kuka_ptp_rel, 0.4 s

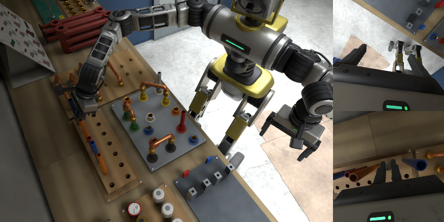R joints 85 39 -83 72 -113 77 51, 627 -279 909, 39 -11 -91, -28 -96 0, 15. L joints 109 75 -79 122 -69 112 -129, 320 310 1043, 0 0 -100, 0 -100 0, 110. Torso joints 351. Base. Camera 827 283 1682, -46 -37 -81, -66 75 4

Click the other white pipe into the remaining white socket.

R: PTP_REL {A1 2.00, A2 0.01, A3 0.73, A4 0.17, A5 0.96, A6 2.31, A7 -0.59}
R: GRIP(0.2)
L: PTP_REL {A1 0.01, A2 0.06, A3 0.01, A4 0.05, A5 0.01, A6 0.00, A7 -0.01}
